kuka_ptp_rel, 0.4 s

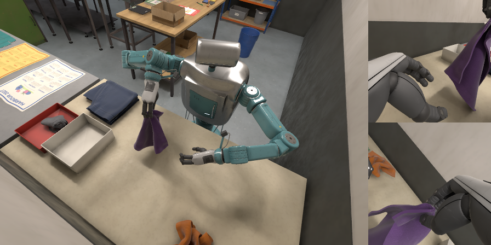R joints 126 27 -69 97 74 -88 50, 579 -61 1125, 20 6 -98, 92 33 20, 3, tips 16 41 122, 21 57 124, 4 60 125. L joints 96 58 -69 101 115 -47 27, 572 138 986, -21 -72 -66, -93 36 -9, 55, tips 15 -12 124, 21 -82 126, 4 -82 125. Torso joints 156. Base. Camera 923 282 1684, -55 -29 -79, -54 84 7

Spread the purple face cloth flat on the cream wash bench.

R: PTP_REL {A1 3.53, A2 -2.95, A3 -1.82, A4 -2.26, A5 -3.93, A6 -6.29, A7 9.54}
R: GRIP(0.0)
R: SET_thumb({thumb_x -0.2, thumb_y 1.1, thumb_z -0.1})
L: PTP_REL {A1 -4.14, A2 3.30, A3 -2.06, A4 5.38, A5 -3.67, A6 12.29, A7 12.99}
L: GRIP(58.7)
L: SET_thumb({thumb_x 0.9, thumb_y 1.6, thumb_z 0.0})
L: SET_index({index_x 0.1, index_y -1.5, index_z 0.0})
L: SET_middle({middle_x 0.0, middle_y -1.5, middle_z 0.0})
